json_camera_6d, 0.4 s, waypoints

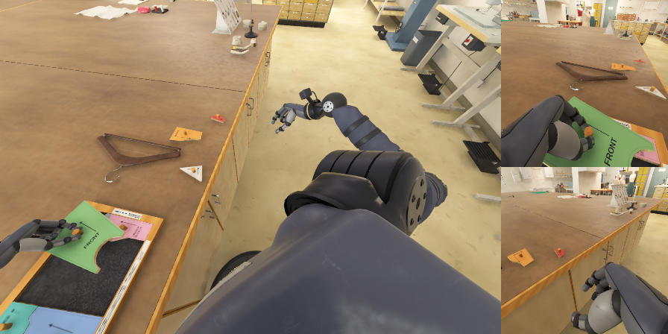R 104 -166 673, -59 57 57, -23 -80 55, 23, tips 15 20 124, 15 73 126, 6 43 74, -10 40 66, -21 39 60. L -503 189 478, 56 24 79, 41 75 -52, 2, tips 16 -35 124, 16 -59 125, 6 -45 63, -10 -43 56, -22 -42 51. Base. Camera 594, 0 -57 -82
{"right": {"position": [0.104, -0.166, 0.673], "rotation": [-0.771, -0.193, -0.607, -0.232, -0.802, 0.550], "gripper": 0.023, "thumb": [0.015, 0.020, 0.124], "index": [0.015, 0.073, 0.126], "middle": [0.006, 0.043, 0.074], "ring": [-0.010, 0.040, 0.066], "little": [-0.021, 0.039, 0.060]}, "left": {"position": [-0.503, 0.189, 0.478], "rotation": [0.720, -0.613, -0.326, 0.405, 0.752, -0.520], "gripper": 0.002, "thumb": [0.016, -0.035, 0.124], "index": [0.016, -0.059, 0.125], "middle": [0.006, -0.045, 0.063], "ring": [-0.010, -0.043, 0.056], "little": [-0.022, -0.042, 0.051]}, "base": [0.000, 0.000, 0.000]}

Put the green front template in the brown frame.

{"right": {"position": [0.105, -0.166, 0.673], "rotation": [-0.771, -0.193, -0.607, -0.232, -0.803, 0.550], "gripper": 0.023, "thumb": [0.015, 0.020, 0.124], "index": [0.015, 0.073, 0.125], "middle": [0.006, 0.044, 0.074], "ring": [-0.010, 0.040, 0.065], "little": [-0.021, 0.039, 0.060]}, "left": {"position": [-0.502, 0.189, 0.477], "rotation": [0.721, -0.612, -0.325, 0.405, 0.752, -0.520], "gripper": 0.000, "thumb": [0.018, -0.046, 0.121], "index": [0.018, -0.048, 0.121], "middle": [0.006, -0.045, 0.063], "ring": [-0.010, -0.043, 0.056], "little": [-0.021, -0.042, 0.051]}, "base": [0.000, 0.000, 0.152]}
